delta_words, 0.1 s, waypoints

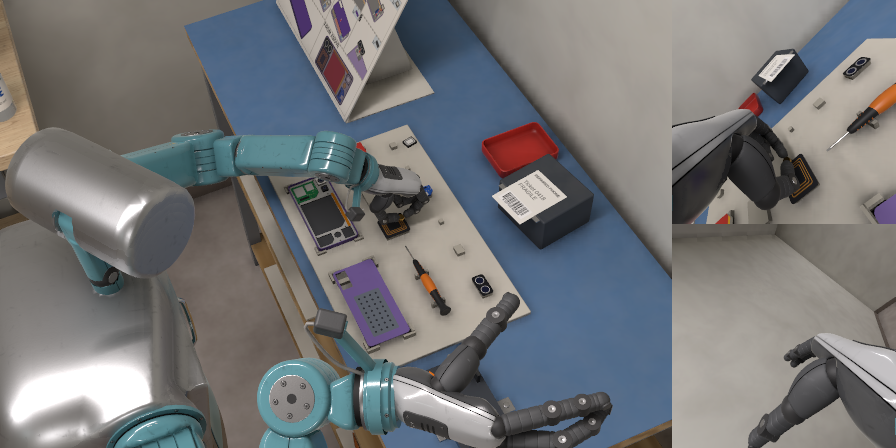R 120 705 415, 85 -15 51, 52 4 -85, 96, tips 15 -12 123, 21 106 124, 4 106 125. L 1 1272 1035, 1 100 0, -93 1 -38, 1, tips 17 -34 107, 19 -56 108, 7 -43 69. Base. Camera 1305, -7 78 63, 100 9 0

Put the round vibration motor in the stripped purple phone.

R right 0 L left 50 tipaway 0 close 1t500498499i500502499m500500500 B500501500
